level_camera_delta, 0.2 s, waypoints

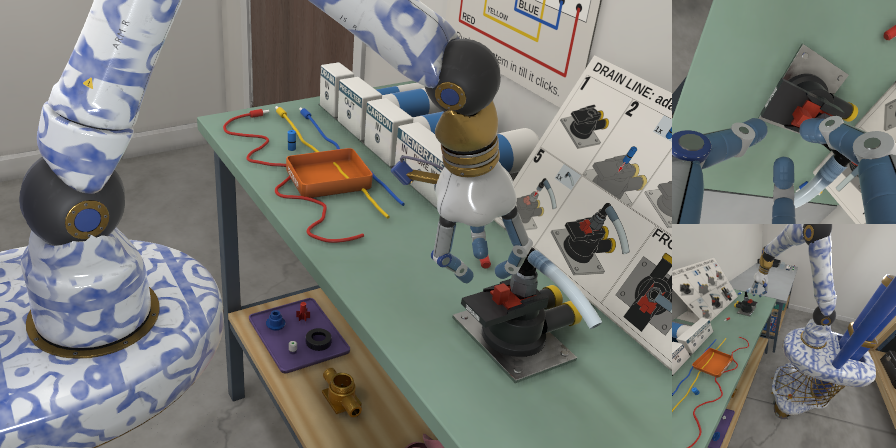R 192 524 739, 23 97 12, 86 -26 44, 31, tips 0 -24 147, 20 11 147, -20 11 147. Base. Camera 674, 2 54 84, 100 -3 0

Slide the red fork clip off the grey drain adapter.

R503503502500500500501t500500500i500500500m500500500 B500500500
